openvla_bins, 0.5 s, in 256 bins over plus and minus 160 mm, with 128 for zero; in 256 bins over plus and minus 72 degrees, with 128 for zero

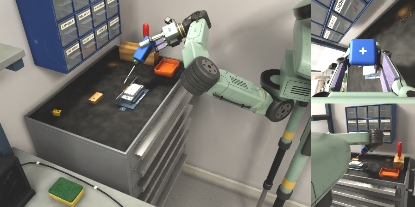R -40 -237 1202, -91 37 20, 31 27 91, 41. Base. Camera 734, 0 -79 -61

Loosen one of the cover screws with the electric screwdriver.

100 193 114 110 114 117 68 128 128 128
